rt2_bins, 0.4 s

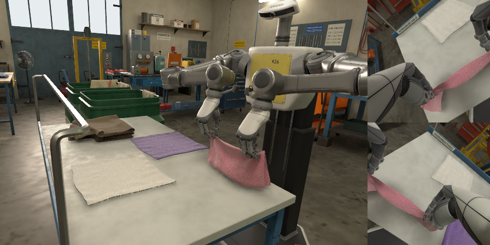R 460 47 943, -44 0 -90, 90 0 -44, 0, tips 18 47 132, 18 63 135, 5 60 135, -11 56 131. L 459 245 941, -43 0 -90, -90 -1 43, 0, tips 18 -47 133, 19 -64 136, 6 -62 135, -11 -56 131. Base. Camera 1075 747 1236, -53 -80 -26, -84 54 4

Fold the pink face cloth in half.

0 142 128 112 129 140 128 255 128 128 128 128 128 128 128 128 128 128 128 128 141 128 112 128 141 128 255 128 128 128 128 128 128 128 128 128 128 128 128 128 128 128
